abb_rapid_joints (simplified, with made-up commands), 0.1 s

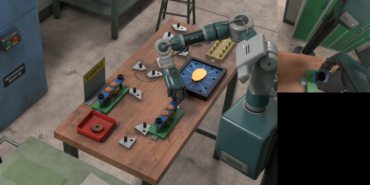R joints 109 39 -117 94 -41 89 65, 436 -118 85, -2 1 -100, -94 35 2, 22, tips 15 28 125, 24 65 126, 6 64 126, -10 40 66, -21 39 60. Torso joints 641. Base. Camera -361 1112 1347, 48 -59 -65, -76 -65 3
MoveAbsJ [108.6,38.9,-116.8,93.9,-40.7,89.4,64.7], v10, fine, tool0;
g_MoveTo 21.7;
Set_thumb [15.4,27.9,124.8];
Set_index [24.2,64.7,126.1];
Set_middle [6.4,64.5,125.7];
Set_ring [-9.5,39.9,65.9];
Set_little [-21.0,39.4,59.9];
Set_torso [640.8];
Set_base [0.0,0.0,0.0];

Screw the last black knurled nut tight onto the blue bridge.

MoveAbsJ [109.1,41.3,-117.3,95.3,-39.7,85.2,70.8], v100, fine, tool0;
g_MoveTo 3.4;
Set_thumb [17.0,53.1,115.8];
Set_index [21.6,50.9,121.1];
Set_middle [5.5,53.2,120.6];
Set_ring [-9.5,39.9,63.0];
Set_little [-21.0,39.5,56.9];
Set_base [-0.1,0.0,0.0];
